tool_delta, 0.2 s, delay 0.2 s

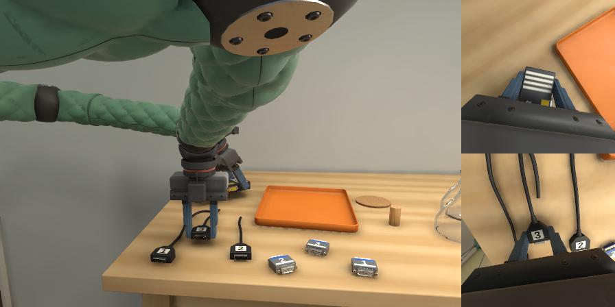R -64 287 641, 0 100 0, 100 0 -7, 39. L 19 276 955, 46 85 26, 53 -2 -85, 56. Camera 313, 0 19 98, 100 1 0

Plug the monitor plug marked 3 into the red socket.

R447491469501502500490 L516518473487496487490
